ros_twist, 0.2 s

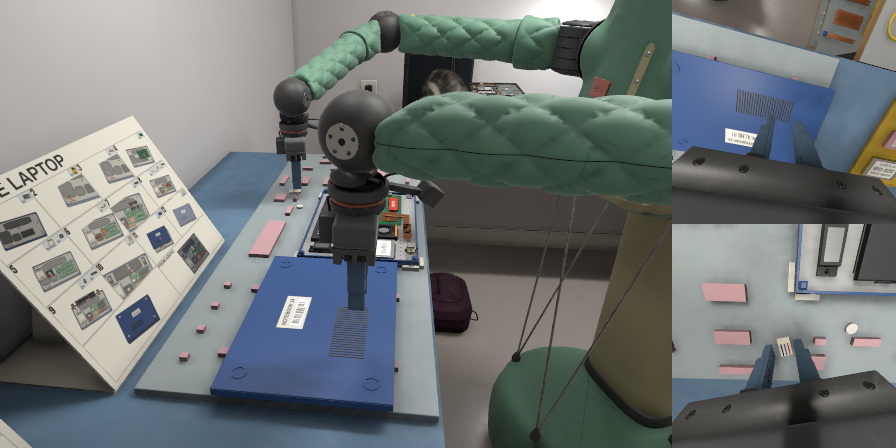R 829 -207 43, 0 0 -100, 5 100 0, 28. L 810 420 125, 0 0 -100, 30 95 0, 26. Base. Camera 921 911 467, -15 -89 -44, -98 18 -1

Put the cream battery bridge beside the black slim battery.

right_twist: {linear: {x: 0.002, y: 0.000, z: -0.054}, angular: {x: 0.00, y: 0.00, z: 0.00}}
right_gripper: {position: 0.028}
left_twist: {linear: {x: 0.002, y: 0.000, z: -0.001}, angular: {x: 0.00, y: 0.00, z: 0.00}}
left_gripper: {position: 0.026}
cmd_vel: {linear: {x: 0.000, y: 0.000}, angular: {z: 0.00}}
